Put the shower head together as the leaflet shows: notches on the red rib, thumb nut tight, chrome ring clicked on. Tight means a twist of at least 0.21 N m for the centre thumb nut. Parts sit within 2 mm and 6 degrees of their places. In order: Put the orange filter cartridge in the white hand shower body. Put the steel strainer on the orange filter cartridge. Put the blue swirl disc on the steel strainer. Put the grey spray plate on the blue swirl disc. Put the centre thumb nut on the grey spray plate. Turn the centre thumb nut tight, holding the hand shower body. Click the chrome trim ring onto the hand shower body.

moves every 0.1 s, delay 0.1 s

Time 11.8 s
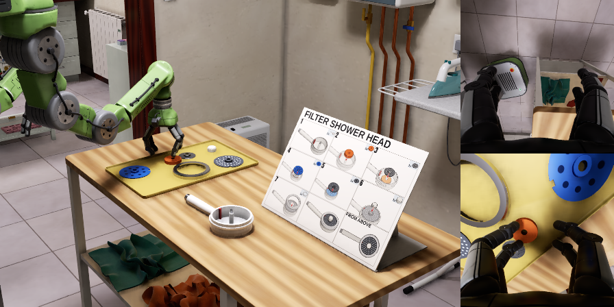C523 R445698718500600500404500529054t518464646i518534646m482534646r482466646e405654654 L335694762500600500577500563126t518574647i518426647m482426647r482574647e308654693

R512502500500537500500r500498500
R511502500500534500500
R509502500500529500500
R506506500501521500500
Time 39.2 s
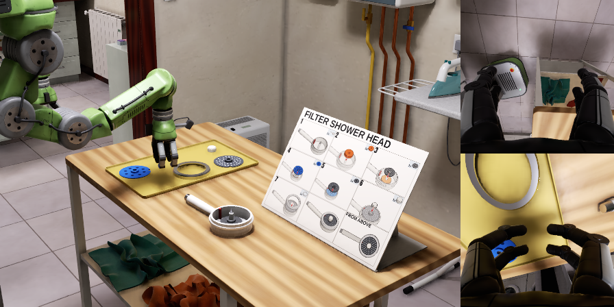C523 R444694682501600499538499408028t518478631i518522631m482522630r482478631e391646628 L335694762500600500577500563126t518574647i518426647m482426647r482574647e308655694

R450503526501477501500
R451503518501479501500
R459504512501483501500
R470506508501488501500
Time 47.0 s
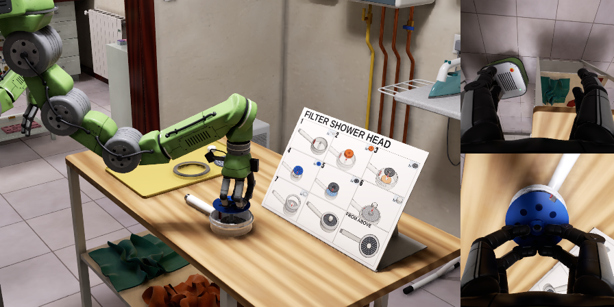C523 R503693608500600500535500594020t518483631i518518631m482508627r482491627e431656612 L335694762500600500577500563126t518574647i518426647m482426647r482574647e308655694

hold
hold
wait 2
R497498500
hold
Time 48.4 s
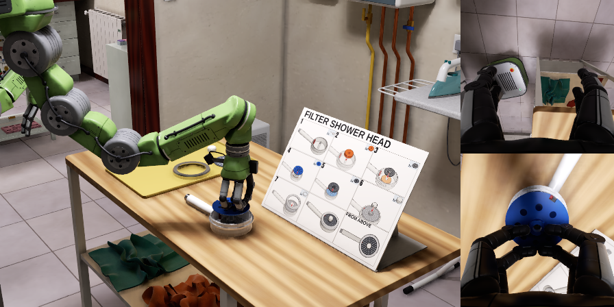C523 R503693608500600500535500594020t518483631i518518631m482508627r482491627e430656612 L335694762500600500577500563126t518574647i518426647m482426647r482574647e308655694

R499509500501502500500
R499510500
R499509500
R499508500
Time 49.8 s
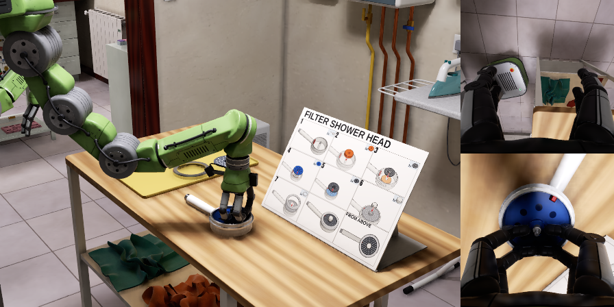C523 R503702608500600500537500593020t518483631i518518631m482508627r482491627e429659612 L335694762500600500577500563126t518574647i518426647m482426647r482574647e308655694

Rt500498500m500502500r500498500
Rt500497500i500503500m500503500r500497500
Rt500495500i500505500m500508502r500492502
Ri500505500m500511503r500489503
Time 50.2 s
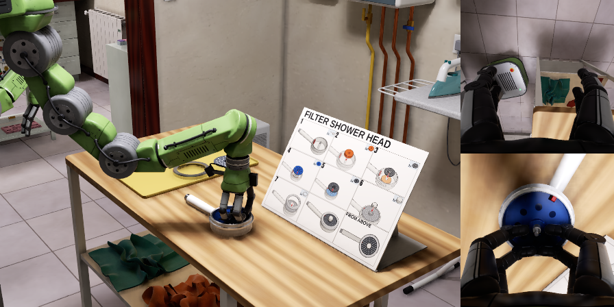C523 R503702608500600500537500593023t518480631i518520631m482510627r482489627e429659612 L335694762500600500577500563126t518574647i518426647m482426647r482574647e308655694

Ri500502500m500510503r500490503
Rm500507502
hold
Rm500502501r500498501
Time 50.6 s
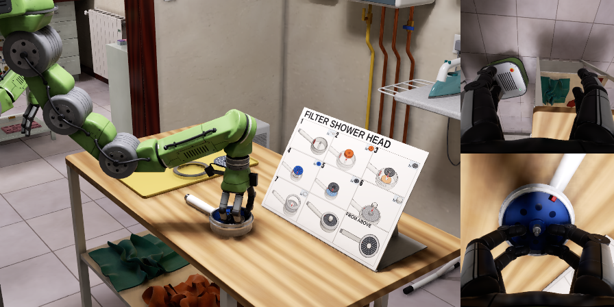C523 R503702608500600500537500593030t518477631i518523631m482521630r482479630e429659612 L335694762500600500577500563126t518574647i518426647m482426647r482574647e308655694

Rt500501500m500502501
R499498499m500502501
R499491499m500502501r500498501
R499483500
R499473500r500499500
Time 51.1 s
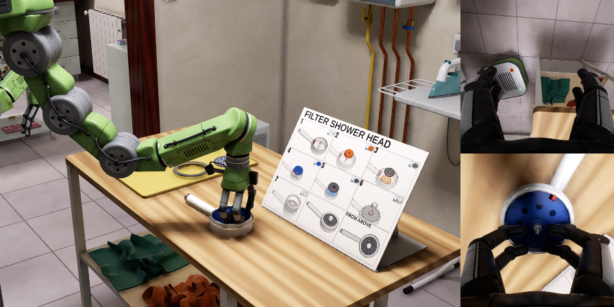C523 R503699608500600500537500593029t518478631i518523631m482523631r482477631e429658612 L335694762500600500577500563126t518574647i518426647m482426647r482574647e308655694

R499467500
R499469500
R498476500
R499486500
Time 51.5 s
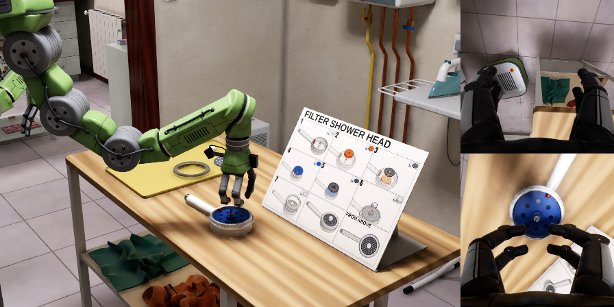C523 R503687608500600500537499593029t518478631i518523631m482523631r482477631e431653612 L335694762500600500577500563126t518574647i518426647m482426647r482574647e308655694

hold
hold
hold
B500500501
B500505508
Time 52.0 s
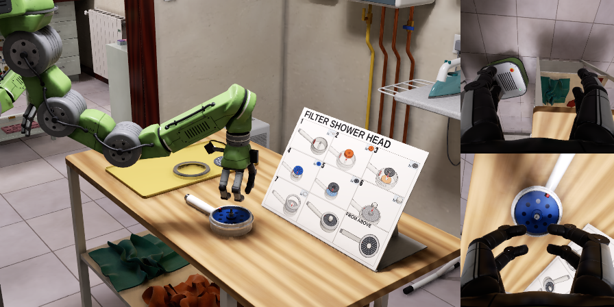C523 R503686608500600500537500593029t518478631i518523631m482523631r482477631e431651612 L335694762500600500577500563126t518574647i518426647m482426647r482574647e308655694

B500511519
B500514524
B500510517
B501507512
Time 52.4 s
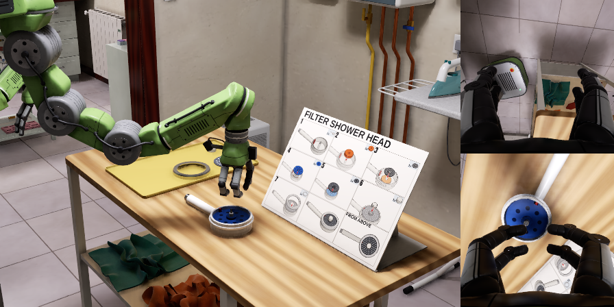C523 R501686619500600500532500595029t518478631i518523631m482523631r482477631e428651620 L325694765500600500574500567126t518574647i518426647m482426647r482574647e301655695

B503509517
B505511523
B504509518
B503506512
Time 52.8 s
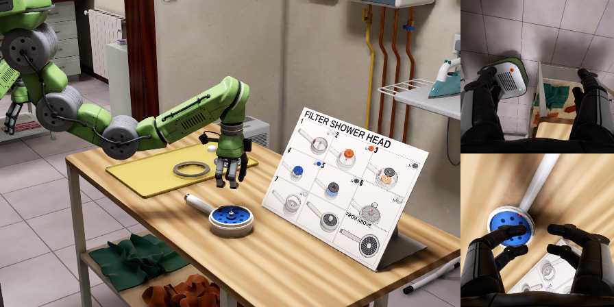C523 R499686630500600501527499596029t518478631i518523631m482523631r482477631e427651628 L316694767500600500571500571126t518574647i518426647m482426647r482574647e295655697

B503508515
R498499497500500500500 B505511522
B504510520
R498498501 B505505512
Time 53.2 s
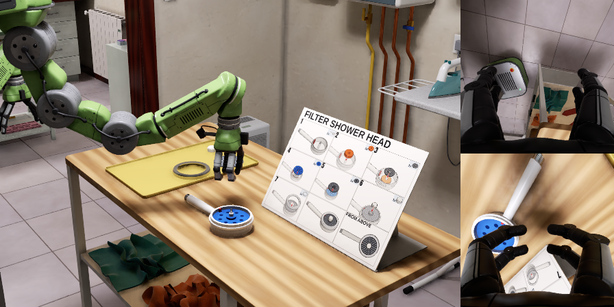C523 R496686642500600500523500597029t518478631i518523631m482523631r482477631e424651636 L307694770500600500567500574126t518574647i518426647m482426647r482574647e290655699

B513500510
B524497515
B529496520
B524497517
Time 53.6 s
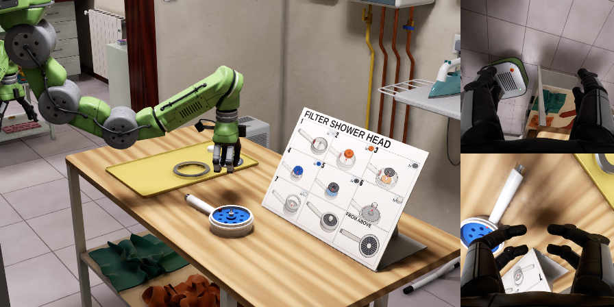C523 R498685654500600501519499598029t518478631i518523631m482523631r482477631e428651647 L304693774501600500564499577126t518574647i518426647m482426647r482574647e291655704

hold
hold
hold
hold
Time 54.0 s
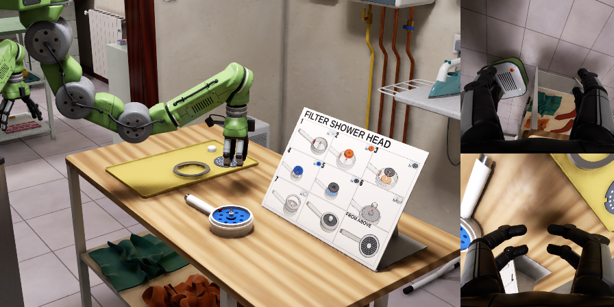C523 R501686664500600500517500599029t518478631i518523631m482523631r482477631e429651651 L304695780500600499563500578126t518574647i518426647m482426647r482574647e292655706

hold
hold
hold
hold
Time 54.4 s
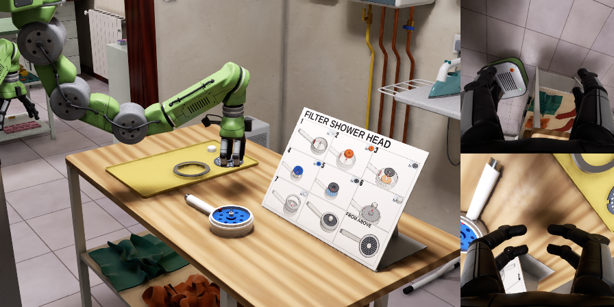C523 R501686662500600500517500599029t518478631i518523631m482523631r482477631e430651651 L304694779500600500563500578126t518574647i518426647m482426647r482574647e292655706

hold
hold
R498498500500499500500t500499500
R499501510500495500500t500494500i500506500m500505500r500494500
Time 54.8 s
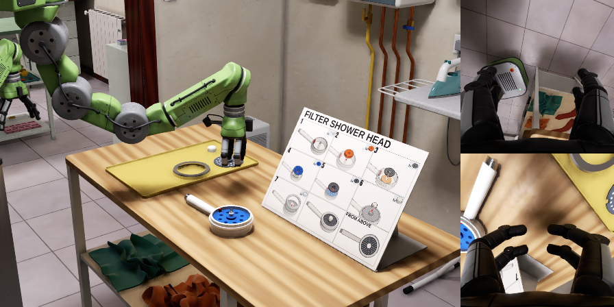C523 R500686662500600500517500599029t518478631i518523631m482523631r482477631e430651651 L304694779500600500563500578126t518574647i518426647m482426647r482574647e292655706

R499503521500489500500t500493500m500506500
R498505533500482500500
R497506544500477500500
R497507550500473499500
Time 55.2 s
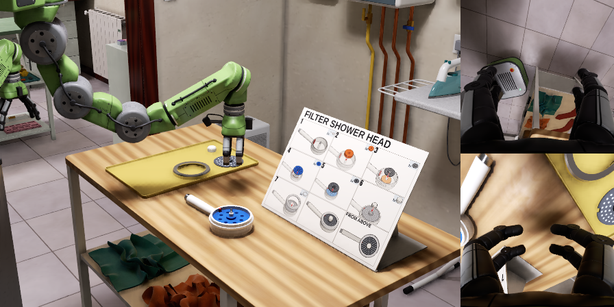C523 R500687670499600500502500600040t518472631i518528631m482528631r482472631e430651655 L304694779500600500563500578126t518574647i518426647m482426647r482574647e292655706

R497507552501472499500
R498507552501472500500
R498507553501471500500
R498507553501471499500
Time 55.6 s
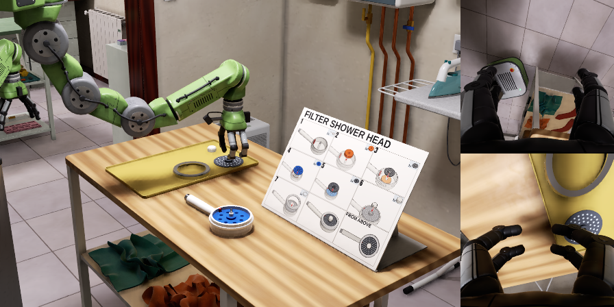C523 R500691694499600500460500591042t518471631i518528631m482529631r482471631e432649667 L304694779500600500563500578126t518574647i518426647m482426647r482574647e292655706

R497507552501472499500
R497506548501475499500
R497506541501478499500
R498507529501484499500
